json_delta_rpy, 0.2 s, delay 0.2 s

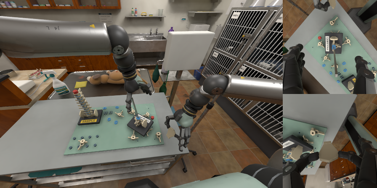R 340 -218 146, -17 40 -90, -95 -30 4, 40, tips 0 -33 130, 23 78 145, 0 25 131, -23 83 143. L 488 -65 275, -4 -21 -98, -63 76 -14, 126, tips 0 76 145, 23 -74 146, 0 -73 147, -23 -74 146. Base. Camera 138 -16 636, 73 -13 -67, -18 -98 0

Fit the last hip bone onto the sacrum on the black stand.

{"right": {"position": {"x": 3.5, "y": -17.9, "z": 1.3}, "grip": 0.20}, "left": {"position": {"x": -6.2, "y": -5.9, "z": -34.1}, "rotation": {"roll": 2.8, "pitch": -2.4, "yaw": 1.2}, "middle": {"middle_x": 0.0, "middle_y": -1.1, "middle_z": 0.0}}}
